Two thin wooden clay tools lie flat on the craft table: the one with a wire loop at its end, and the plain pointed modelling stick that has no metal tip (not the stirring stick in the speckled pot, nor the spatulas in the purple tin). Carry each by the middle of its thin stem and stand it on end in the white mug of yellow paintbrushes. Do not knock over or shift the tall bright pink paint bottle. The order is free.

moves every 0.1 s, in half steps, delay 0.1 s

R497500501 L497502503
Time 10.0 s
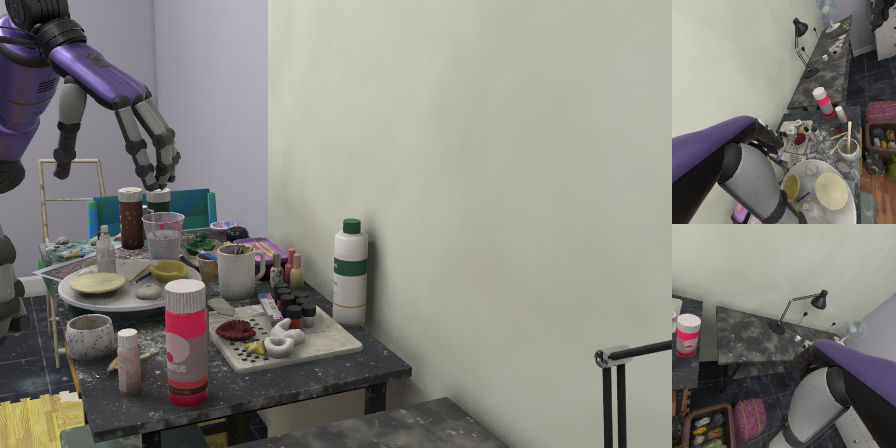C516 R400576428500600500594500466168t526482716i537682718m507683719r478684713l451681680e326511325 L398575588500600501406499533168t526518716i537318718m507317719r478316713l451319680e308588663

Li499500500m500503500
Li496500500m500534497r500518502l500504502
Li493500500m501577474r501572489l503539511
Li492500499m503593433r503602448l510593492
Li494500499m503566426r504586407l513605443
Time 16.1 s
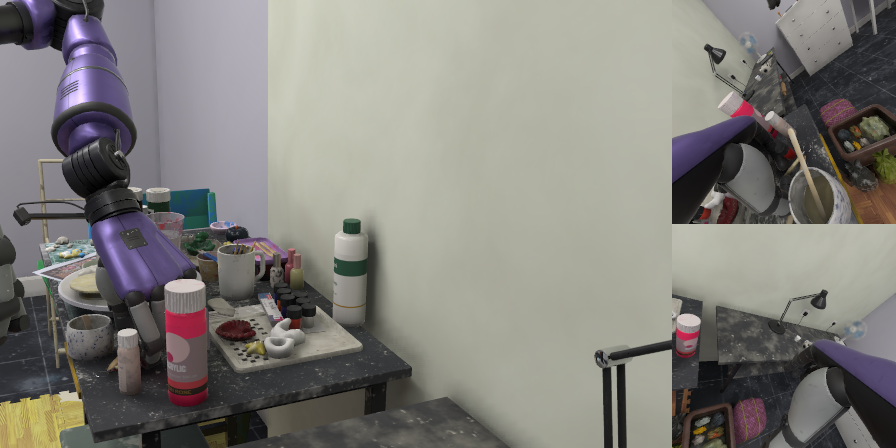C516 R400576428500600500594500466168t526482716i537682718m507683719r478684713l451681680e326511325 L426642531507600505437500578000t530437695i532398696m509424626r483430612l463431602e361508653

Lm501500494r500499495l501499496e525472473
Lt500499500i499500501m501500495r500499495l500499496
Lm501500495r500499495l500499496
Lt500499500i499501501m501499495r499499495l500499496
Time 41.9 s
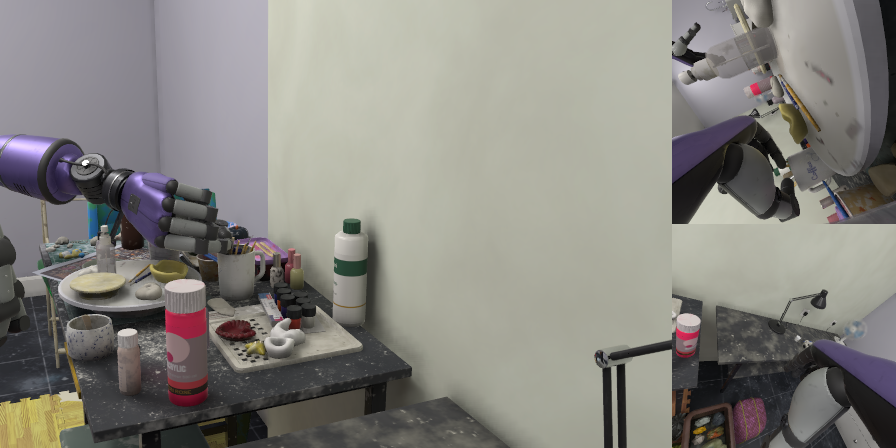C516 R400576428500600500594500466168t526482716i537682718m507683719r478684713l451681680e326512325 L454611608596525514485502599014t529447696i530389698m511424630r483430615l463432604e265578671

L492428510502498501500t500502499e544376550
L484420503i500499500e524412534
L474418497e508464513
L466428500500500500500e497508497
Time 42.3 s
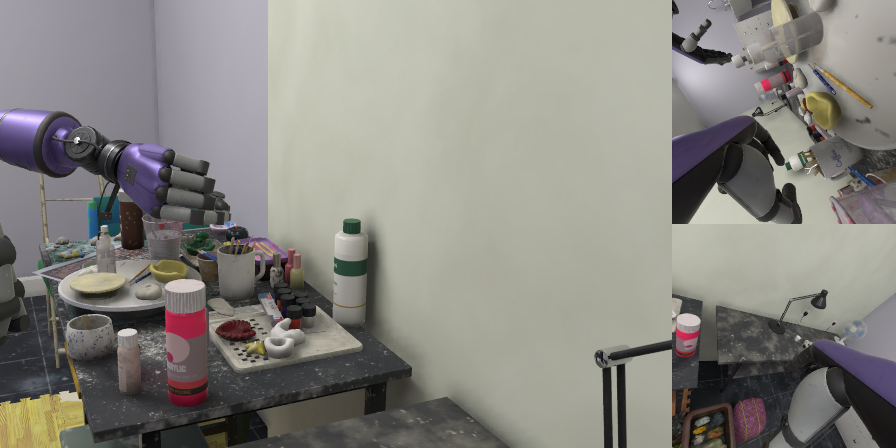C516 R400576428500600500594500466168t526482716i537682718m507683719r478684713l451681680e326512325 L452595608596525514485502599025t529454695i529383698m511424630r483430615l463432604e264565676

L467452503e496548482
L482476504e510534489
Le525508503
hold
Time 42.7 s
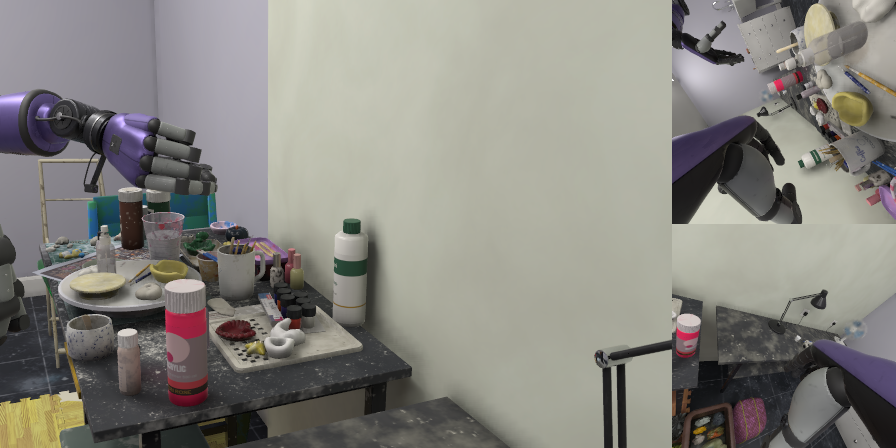C516 R399575428500600500594500466168t526482716i537682718m507683719r478684713l451681680e326511325 L446583607595527514485502599025t529454695i529382698m511424630r483430615l463432604e258570673

L499504504499500497500
hold
hold
hold
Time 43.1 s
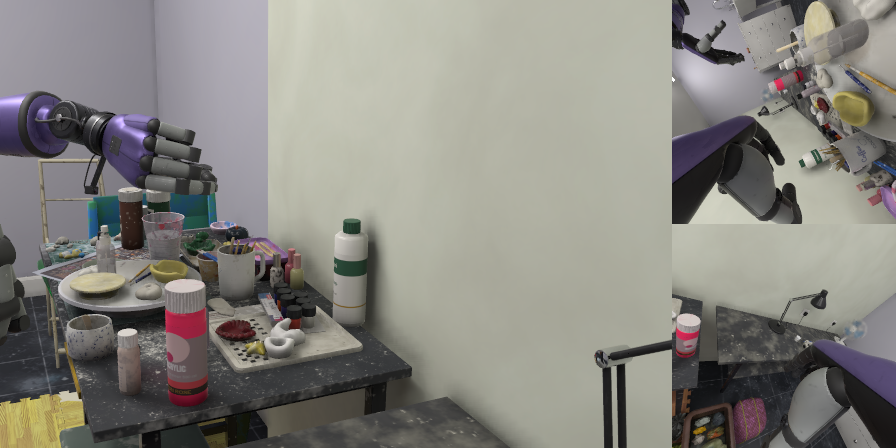C516 R400575428500600500594500466168t526482716i537682718m507683719r478684713l451681680e326512325 L446583607596525515484502599025t529454695i529382698m511424630r483430615l463432604e258571672

hold
hold
hold
hold
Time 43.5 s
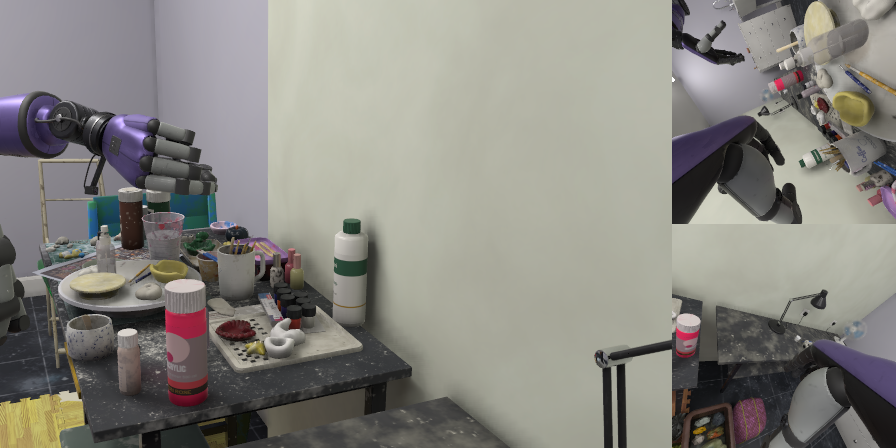C516 R400576428500600500594500466168t526482716i537682718m507683719r478684713l451681680e326512325 L446583607596525515484502599025t529454695i529382698m511424630r483430615l463432604e258571672

hold
hold
hold
hold
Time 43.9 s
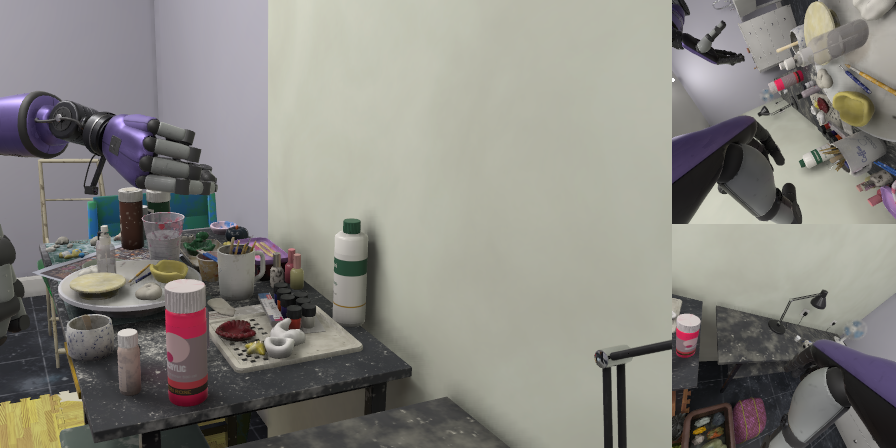C516 R400576428500600500594500466168t526482716i537682718m507683719r478684713l451681680e326512325 L446583607596525515484502599025t529454695i529382698m511424630r483430615l463432604e258571672

done
